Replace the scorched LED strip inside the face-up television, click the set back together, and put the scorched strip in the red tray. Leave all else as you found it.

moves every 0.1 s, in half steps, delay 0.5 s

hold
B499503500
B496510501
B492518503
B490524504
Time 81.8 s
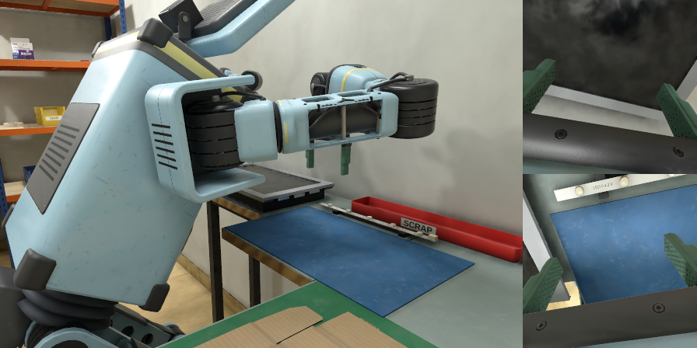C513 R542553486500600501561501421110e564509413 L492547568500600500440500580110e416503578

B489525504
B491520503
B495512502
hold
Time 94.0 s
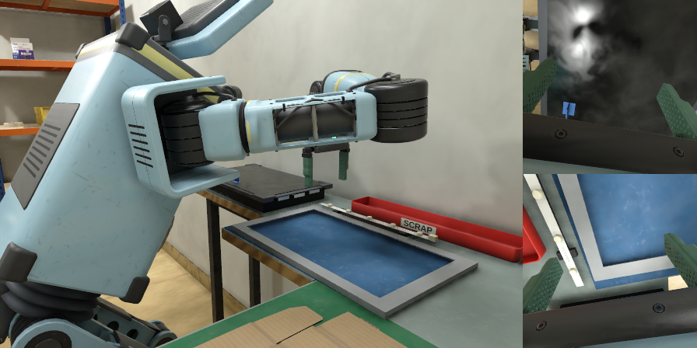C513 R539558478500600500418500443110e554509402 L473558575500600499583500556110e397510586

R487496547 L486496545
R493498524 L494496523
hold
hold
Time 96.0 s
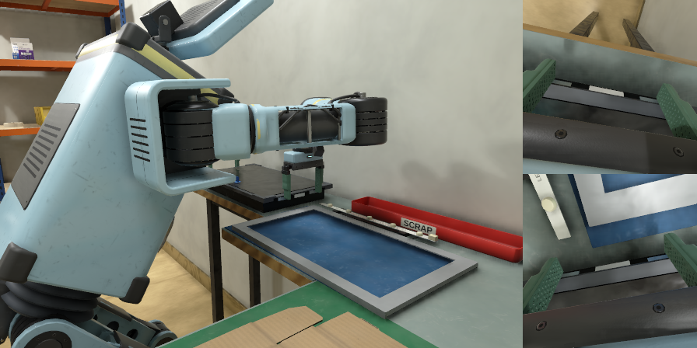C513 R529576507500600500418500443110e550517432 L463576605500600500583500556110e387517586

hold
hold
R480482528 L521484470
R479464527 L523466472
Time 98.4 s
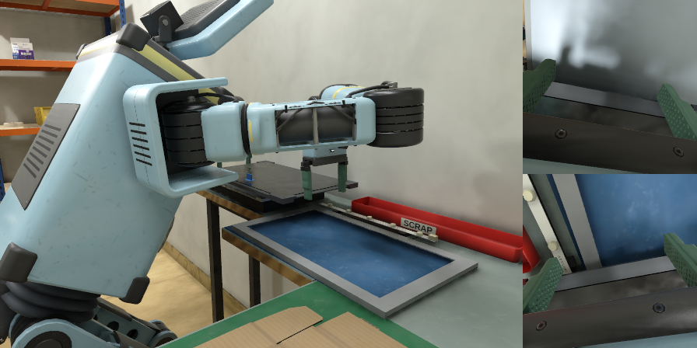C513 R541567474503600496417500444110e555513403 L476568571497600504583500555110e401514586

R517494421 L557492365e594494458
R517494421 L557492365e592492451
R517496421 L557490365489496491500
R517498421 L556492363
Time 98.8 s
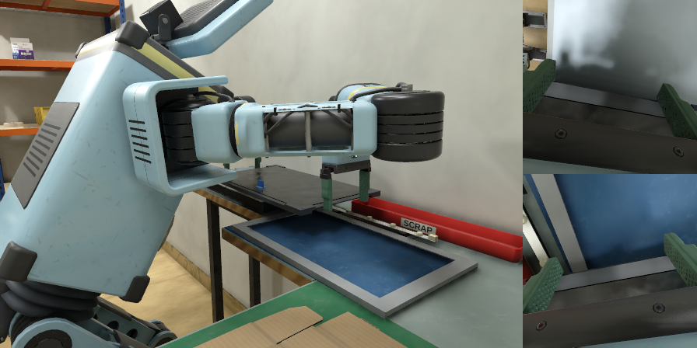C513 R550567451503600496417500444110e551514379 L485567548497600504583501555110e416512583

R517498421510494507500 L556494363
R519496422 L557492365
R519498422e447512452 L557492365e577496416
R517504424e449514460 L556496366
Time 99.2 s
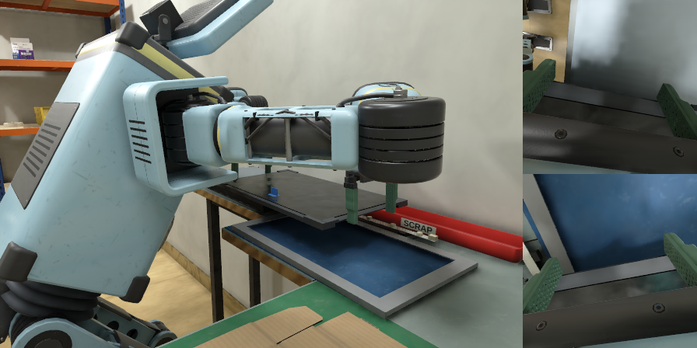C513 R558566428503600496417500444110e541516357 L493567525496600505584500555110e434510575

R515514432e458510469 L552506376
R504540465e475502480 L540532407
R492562500e492502491 L527558442
R484558521e501502499 L520554463
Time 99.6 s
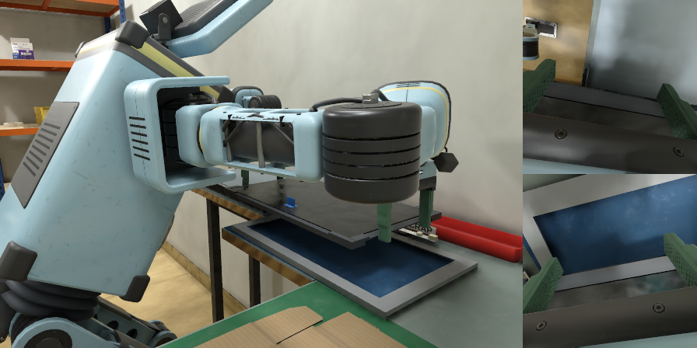C513 R567566405502600496417500445110e527517342 L501567503496600505584501555110e452510562

R481542527e504502501 L517538469
R480530528e507500501 L516524470
R481524530e506500503 L516518470
R481512530e506500503 L517506472
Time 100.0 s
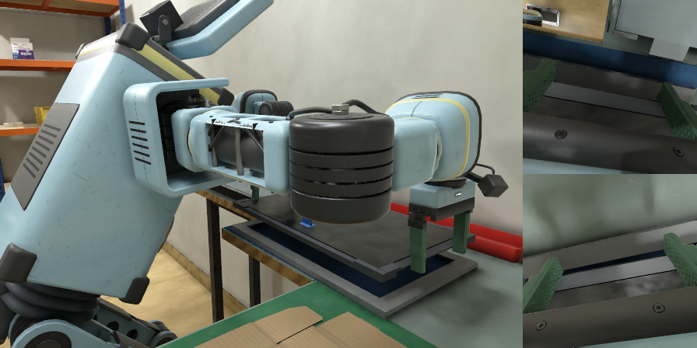C513 R573573388503600497417500445110e518519335 L508573486496600505584501554110e464511547

Re506502503 L517500472
L517500472490494493500
hold
L516500473
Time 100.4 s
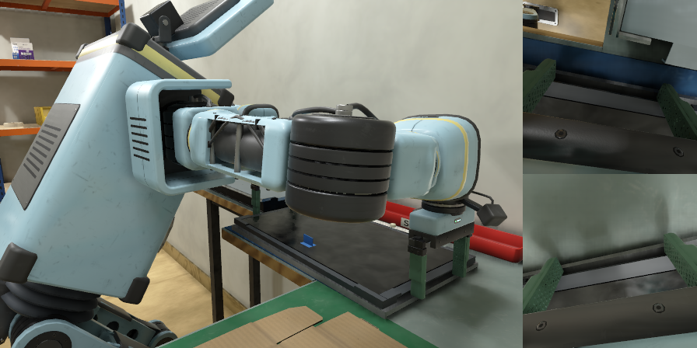C513 R573581388503600496416501445110e518519335 L508582485497600505584500554110e465517546

R487508521 L510498482
R494506511 L504496490
R501502501 L499494499
R504496493 L494488508
R506472492 L496468510
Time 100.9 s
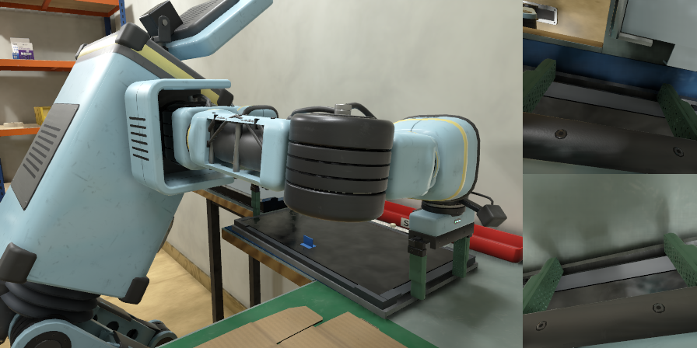C513 R573581388503600497417501445110e518519335 L508582485497600504584500554110e465518546

R501448501501498501460 L496448510499498499460
R490438532500498500460 L487440530500498500460
R478442561500500500460 L480444559500500500460
R470462586500500500460 L473466583500500500460e444478566
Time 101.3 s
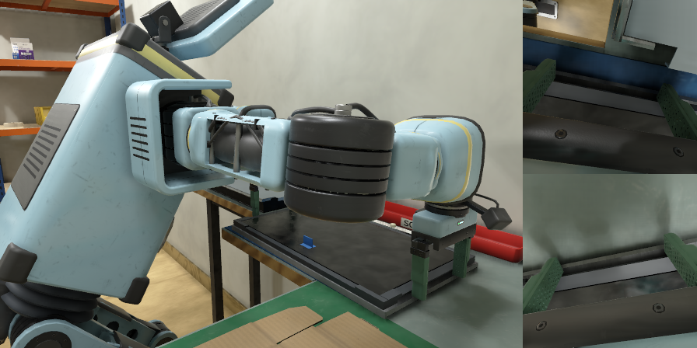C513 R574582388501600500418501443110e517519335 L507582485499600501583500555110e464518548

R465484599500500500460 L465486596500500500460e433488572
R464494603499500501460 L464494600500500500460e429494567
R463494604500500500466 L464496600500500500461
R463496604 L464496600
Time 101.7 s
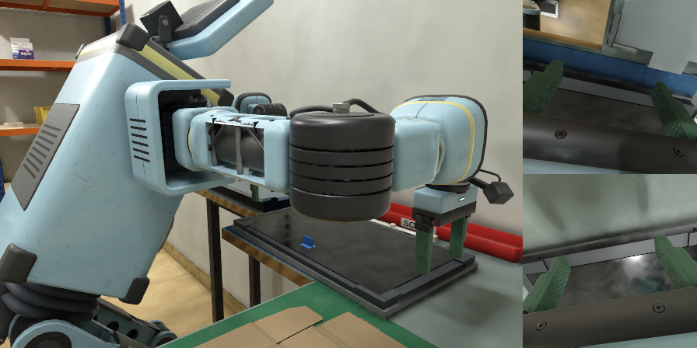C513 R573571391501600500418501442084e518518335 L505571490500600500582500557088e461513552

R463494602e559492565 L464496600
R463494602e558486572 L464496600
R464494603 L464496600
R464496603 L464494600
